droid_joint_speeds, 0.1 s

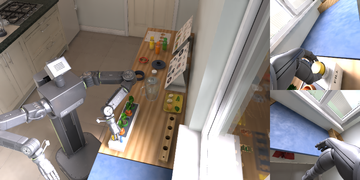R joints -1 113 9 118 -87 54 -144, 465 -362 1112, 0 0 -100, 100 0 0, 81, tips 13 -10 103, 18 89 104, 3 90 105, -11 90 102, -24 88 86. L joints 102 43 -112 129 46 -67 89, 461 87 960, 4 -2 -100, -98 20 -4, 29, tips 11 -20 104, 22 -61 105, 7 -62 104, -9 -36 47, -18 -35 43. Torso joints 716. Base. Camera 1167 -435 2306, -49 50 -71, 72 69 0

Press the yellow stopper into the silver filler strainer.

[0.07, -0.03, -0.04, 0.03, -0.01, 0.03, 0.00, 0.00, 0.000, 0.000, 0.000, 0.000, 0.000, 0.000, 0.000, 0.000, 0.000, 0.000, 0.000, 0.000, 0.000, 0.000, 0.000, -0.01, 0.01, 0.02, 0.03, -0.01, -0.03, 0.01, 0.83, 0.000, 0.000, 0.000, 0.000, 0.000, 0.000, 0.000, 0.000, 0.000, 0.000, 0.000, 0.000, 0.000, 0.000, 0.000, 0.000, 0.000, 0.000, 0.00]
